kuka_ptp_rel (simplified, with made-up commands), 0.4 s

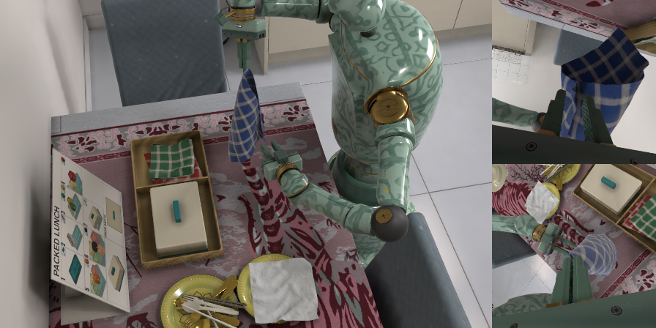R joints 108 6 -45 87 144 -137 -93, 462 40 461, 8 48 -87, 77 -59 -25, 2. L joints 79 75 -95 127 -18 26 -114, 407 125 191, 19 -96 -21, 98 19 1, 23. Torso joints 250. Base. Camera 675 1277 1629, -10 -61 -79, -98 19 -1

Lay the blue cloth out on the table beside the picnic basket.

R: GRIP(0.3)
L: PTP_REL {A1 -0.82, A2 -3.67, A3 0.27, A4 0.66, A5 0.50, A6 -5.79, A7 2.28}
L: GRIP(20.3)
